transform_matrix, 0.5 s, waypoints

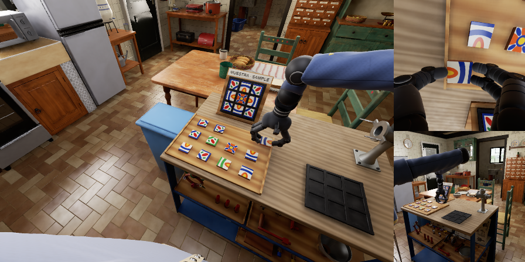R 729 -20 59, 1 2 -100, -6 100 2, 48, tips 0 -35 162, 15 35 164, -15 35 164. Base. Camera 129 35 646, 62 33 -71, 46 -89 0
matrix: -0.998 -0.059 0.009 0.729 -0.059 0.998 0.024 -0.020 -0.010 0.023 -1.000 0.059; gripper: 0.048; thumb: 0.000 -0.035 0.162; index: 0.015 0.035 0.164; middle: -0.015 0.035 0.164
base: 0.000 0.000 0.000

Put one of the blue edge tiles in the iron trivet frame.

matrix: -1.000 -0.029 0.005 0.647 -0.029 0.999 0.025 -0.189 -0.005 0.025 -1.000 0.062; gripper: 0.033; thumb: 0.000 -0.031 0.160; index: 0.015 0.031 0.163; middle: -0.015 0.031 0.163
base: 0.000 0.000 0.001
